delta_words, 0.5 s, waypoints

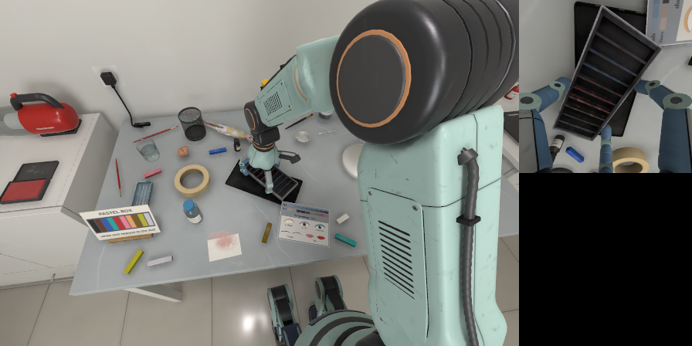R 13 594 392, 1 100 -1, -71 0 -70, 100, tips 0 -63 146, 47 27 146, -48 29 146. Base. Head -10 56. Camera 635, 0 83 56, 100 0 0

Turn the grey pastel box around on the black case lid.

R left 2 down 16 near 4 ccw 18 close 4t500503500i501500500m501498500 B500500500
